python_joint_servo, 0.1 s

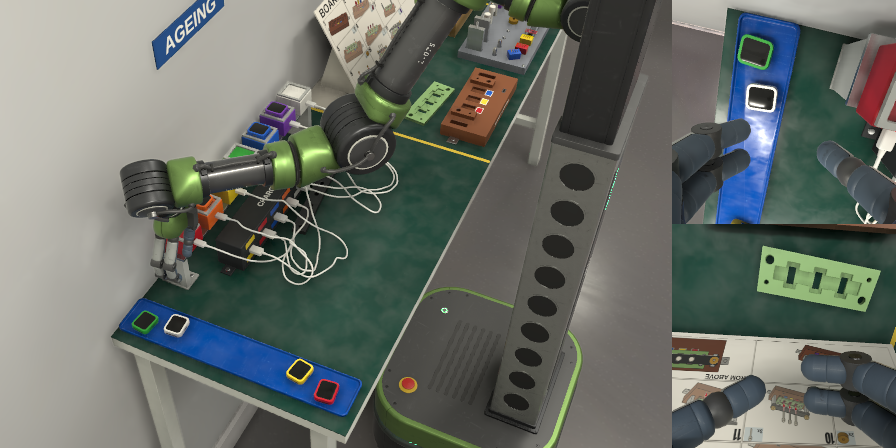R joints 1 -24 123 -38 -88 -100, 337 -290 157, 8 1 -100, -15 99 0, 22, tips 0 -20 130, 12 19 131, -12 19 131. L joints 44 23 71 31 -113 60, 471 538 147, 1 8 -100, 12 -99 -8, 46, tips 0 32 146, 12 -31 147, -12 -31 147. Torso joints 827. Base. Camera -214 1330 1292, 30 -63 -72, -90 -43 0
right.servo_j([0.013, -0.415, 2.152, -0.672, -1.532, -1.751])
right.gripper.move(0.022)
right.move_thumb(0.000, -0.020, 0.130)
right.move_index(0.012, 0.019, 0.131)
right.move_middle(-0.012, 0.019, 0.131)
left.servo_j([0.772, 0.408, 1.233, 0.541, -1.974, 1.048])
left.gripper.move(0.046)
left.move_thumb(0.000, 0.032, 0.146)
left.move_index(0.012, -0.031, 0.147)
left.move_middle(-0.012, -0.031, 0.147)
torso.move(0.827)
base.move(0.000, 0.000, 0.000)

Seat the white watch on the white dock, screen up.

right.servo_j([0.013, -0.417, 2.153, -0.672, -1.531, -1.751])
right.move_middle(-0.012, 0.020, 0.131)
left.servo_j([0.834, 0.487, 1.074, 0.649, -1.848, 1.326])
